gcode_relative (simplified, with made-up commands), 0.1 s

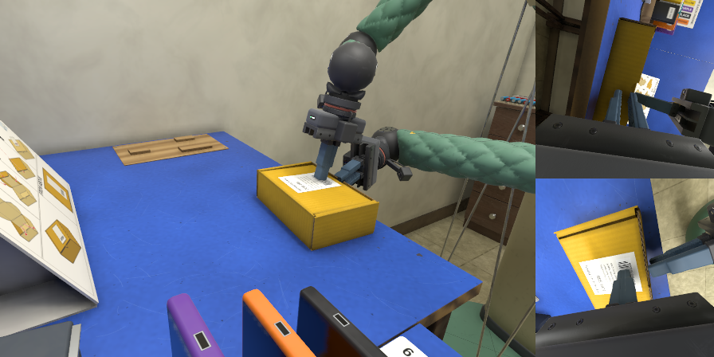R 650 -74 876, 22 3 -98, -97 -11 -22, 0. L 598 -83 849, 88 44 -17, 15 8 99, 13. Base. Camera 980 496 1145, -32 -86 -40, -94 34 3

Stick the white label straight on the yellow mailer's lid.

T2 G91 G1 X0.0 Y0.0 Z0.0 A0.0 B0.0 C0.0 S13.2
